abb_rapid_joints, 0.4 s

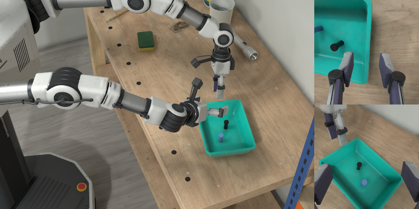R joints 107 -21 40 79 -47 69, 767 163 1097, 29 83 -48, 95 -22 21, 96. L joints 108 13 46 15 -60 11, 736 331 981, 9 -28 -96, -51 81 -29, 38. Torso joints 722. Camera 1069 -918 2363, -28 60 -75, 92 40 -2
T_ROB_R: MoveAbsJ [106.6,-21.1,39.6,79.3,-47.1,68.6], vmax, fine, tool0;
T_ROB_R: g_MoveTo 96.0;
T_ROB_L: MoveAbsJ [107.9,13.4,46.1,14.9,-60.4,11.2], vmax, fine, tool0;
T_ROB_L: g_MoveTo 38.5;
Set_torso [721.7];

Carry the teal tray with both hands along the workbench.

T_ROB_R: MoveAbsJ [103.2,-20.8,51.9,103.9,-25.8,80.2], vmax, fine, tool0;
